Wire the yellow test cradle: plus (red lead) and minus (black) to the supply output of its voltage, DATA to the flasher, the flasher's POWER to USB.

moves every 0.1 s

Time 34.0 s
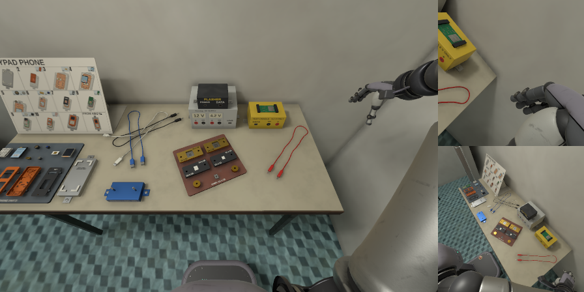C553 R607586351500600500499500600081t513490603i518589604m503590605r489590602e562519277

R499499499
Rm500499500
Ri498500500m500484499r500491501
Ri496500500m500463488r500464495
Ri496500500m501454468r502447472
Ri497500500m502466463r502458456
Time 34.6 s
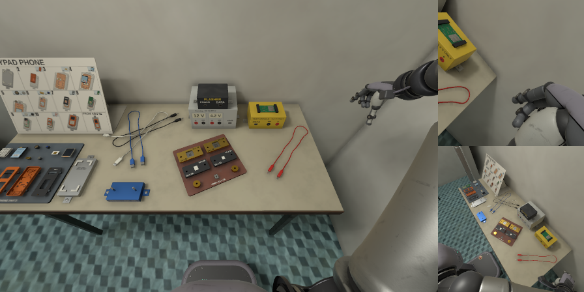C553 R607586351500600500499500600064t513490603i514589604m504544583r490542586e562519277

Rr502482465
Rr501497483
Rm500499495r500499494
Rt500501500m500500496r500500495
R496503499500498501500t500509501i500492501
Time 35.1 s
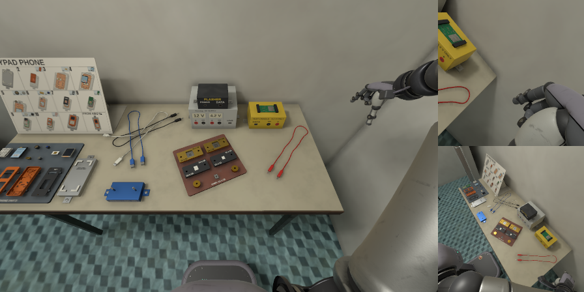C553 R607586351500600500499500600059t513491603i513588604m505537563r492533556e562519277

R491508497500495503500t500514501i500489501
R483517494500490507500t500514501i500486501
R476525491499486511500t500512500i500487500
R470531489498482513500t500512500i500487500
R468534488498481514500t500513500i500488500
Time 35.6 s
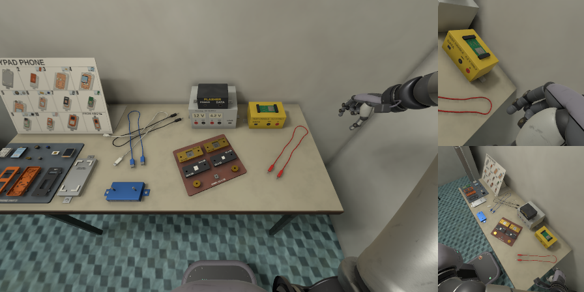C553 R599596348488599497482501598028t513511605i513567605m505537563r491534555e567520276

R467535488497480514500t500511500i500488500
R468535489496480514500t500508500i500495500
R468535489495480513500t500502500i500495500e515522513
R468534490495481513500t500503500e512525516
R467535489494481513500t501513496i502485496m500500499r500500499
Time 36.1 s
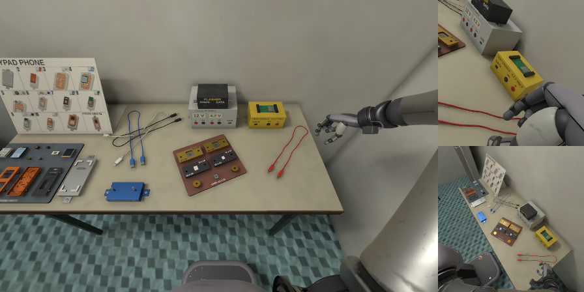C553 R585610343471595485455500589013t513521605i513556605m505536562r491534555e575528279

R467535490493481513500t500502500i500498500m501500500r500501500
R467535490492481512500i499503501m500500501
R467535490492481512500m500500501r500500501
R467535489491480511500
R467536489491480511500
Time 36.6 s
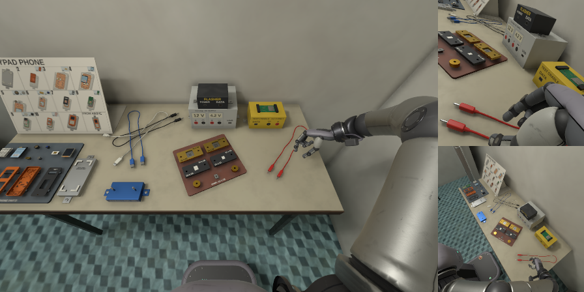C553 R571625338463586464431500573011t513522605i513556606m505537563r492534556e577541288

R470532490491482509500m500500499
R474526493493486507500
R482517495495491504500
hold
R496503498499498501500
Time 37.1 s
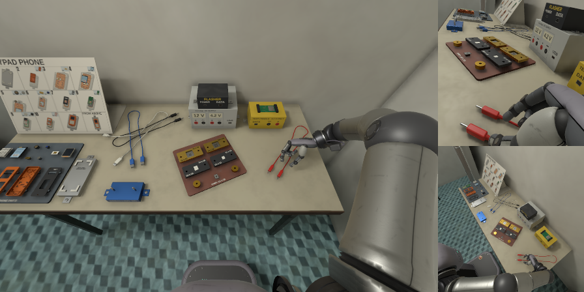C553 R563634336463579451420500560012t513522605i513556606m505537562r491534556e575553294

hold
hold
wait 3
R499498499
hold
hold
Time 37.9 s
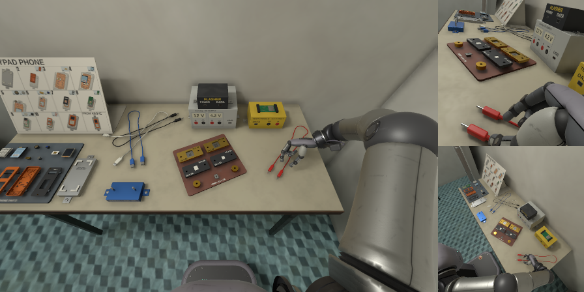C553 R563634335463579451420500560012t513522605i513556606m505537562r491534556e575553294

hold
R496502495
R492506491
R489512486e496495500
R487515484
R490515486500501500500
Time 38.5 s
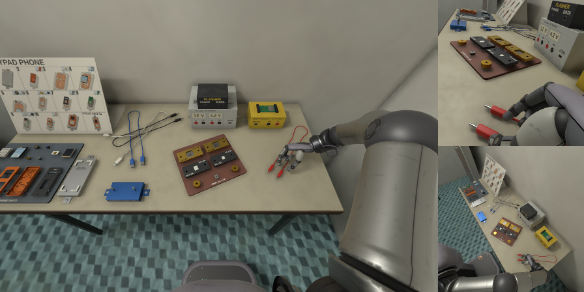C553 R561637332463579451420500560012t513522605i513556606m505537562r491534556e574552294

R493513491
R496509495
R497506497
R498503498
hold
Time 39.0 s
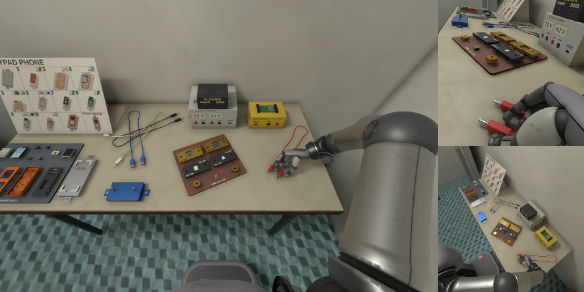C553 R559642329462579451421500561012t513522605i513556606m505537562r491534556e574553295

hold
hold
Rt500505500i500495500
Rt500506500i500494500
Rt500506500i501493500
Rt500505500i501493500
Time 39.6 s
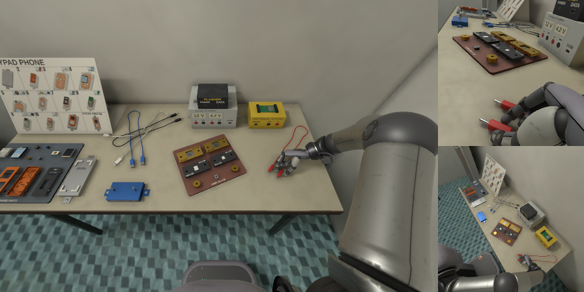C553 R559642329462579451421500561003t513528605i513550606m505537562r491534556e574553295

Rt500505500i501493500
Rt500504498i501494498r500500499
Rt501513495i502487494m500500498r500500498
Rt502521491i504480490m500500497r500500497
Rt502523490i504479489
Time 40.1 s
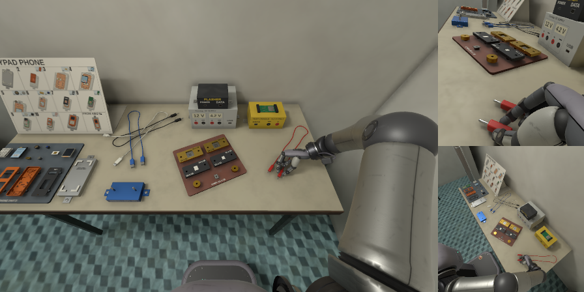C553 R559642329462579451421500561000t513529604i513547605m505537560r492534554e574553295

Rm500500497r500500498
Rt503522491i504479490r500500498
Rm500500497r500500498
Rr500500498
hold
Ri504478489m500500498r500500498
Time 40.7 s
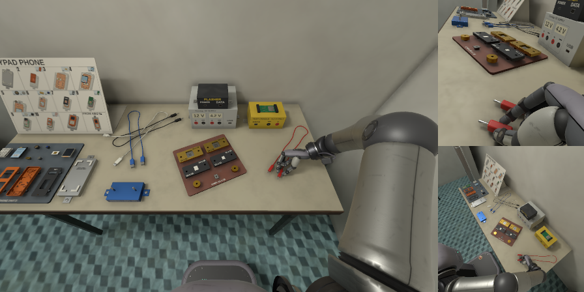C553 R559642329462579451421500561000t512530604i514547605m505537556r492534550e574553295

R499497500
R499493500
R499481499t504522491m500501498r500501498
R499464499
R499449499
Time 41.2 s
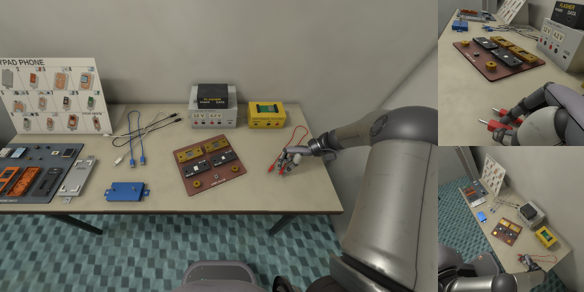C553 R559635329462579451421500561000t512530604i513547605m505538553r492535547e574549293

R499441499e493460485
R499444499r500501499
R499453499
R499467499
R499482499
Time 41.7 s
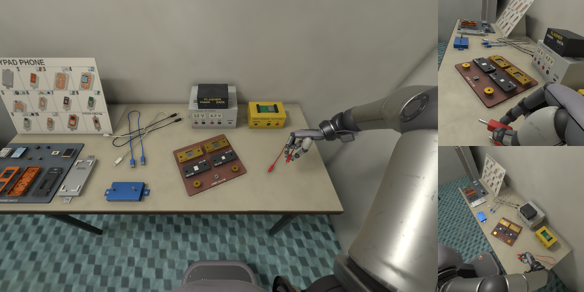C553 R559615329463579451421500561000t513530604i513547605m506538553r491536546e572535287

hold
hold
hold
hold
R499499499 B503506500
B509518500
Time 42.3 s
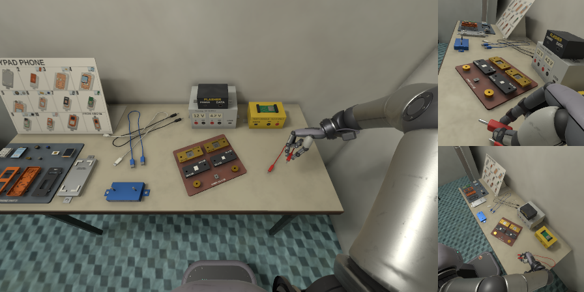C553 R558614329462579451421500561000t513530604i513547605m506538553r491536546e571535287

B516531501
B522542501
B526549501
B529554501
B529556501
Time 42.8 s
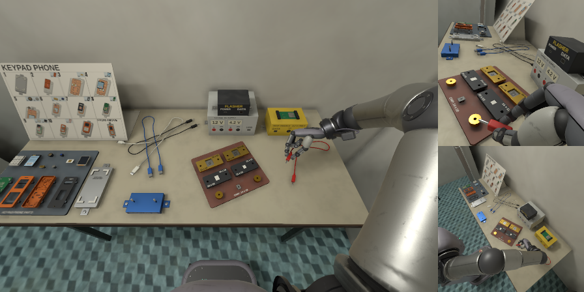C553 R558614329463579451421500561000t513530604i513547605m506538553r491536546e571534287

B529555501
B526550501
B522543501
B517533501
B511520500
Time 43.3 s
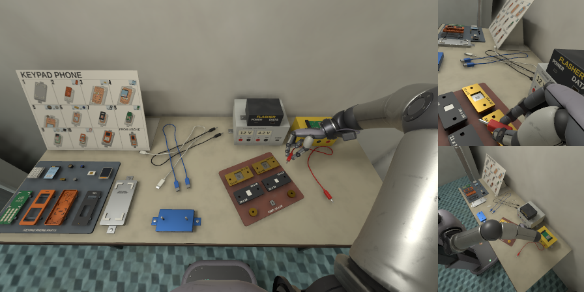C553 R559614329463579451421500561000t513530604i513547605m506538553r491536546e573534286

B504508500
hold
hold
hold
hold
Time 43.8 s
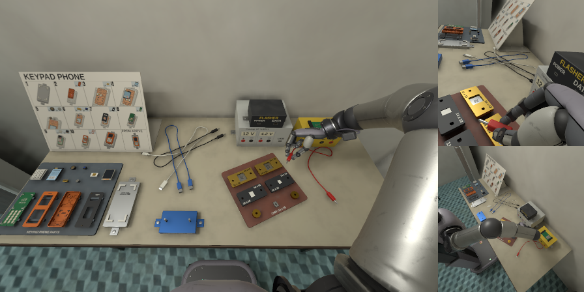C553 R559614329462579451421500561000t513530604i513547605m506538553r491536546e571535287

hold
hold
hold
R502499500500504500500
R506499501500508500500
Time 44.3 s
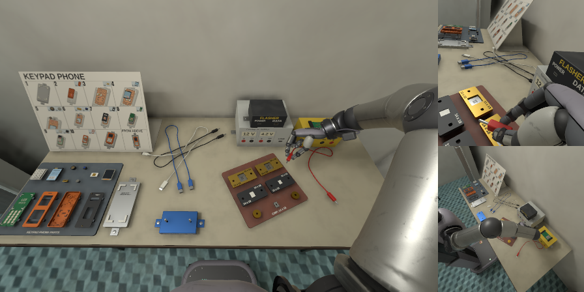C553 R559614329462579452422500562000t513530604i513547605m506538553r491536546e572534287

R512499501500515500500
R516498502500519500500t505522491
R519498502500522500500
R519498503500523500500
R519499503500524500500
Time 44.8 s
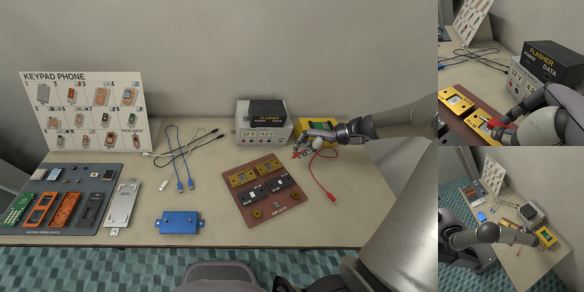C553 R566614331449579464442500582000t515530604i513547605m506538553r491536546e576532282

R519499503500524500500e508492486
R519499502500524499500
R519499502500524499500t500521491
R519499502500524499500
R519499502500523500500
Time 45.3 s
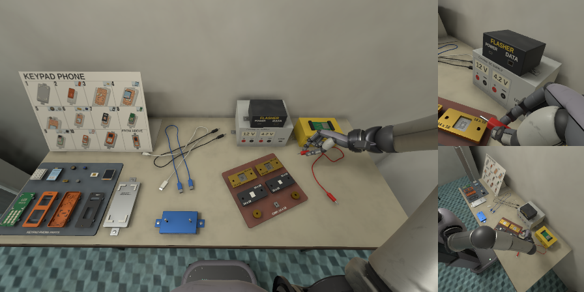C553 R574614333441579484474500597000t515530604i513547605m506538553r491536546e580528276

R518500502500523500500
R518501502500523500500
R518502503500524500500e505494487
R518502503501524500500e505495488
R518503503501524499500e506496488
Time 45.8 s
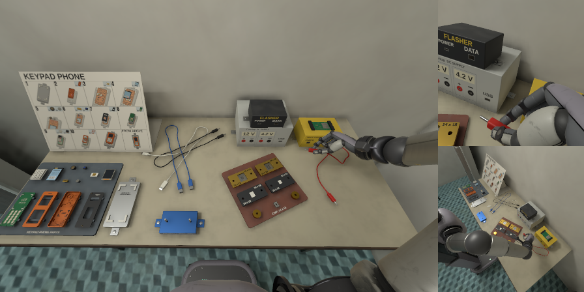C553 R582615336438579505508500600000t515530604i513547605m506538553r491536546e582526270

R518504503500523499500
R517505503500523500500
R517506503500523500500
R517507503500524500500
R517507502500524500500e507502492
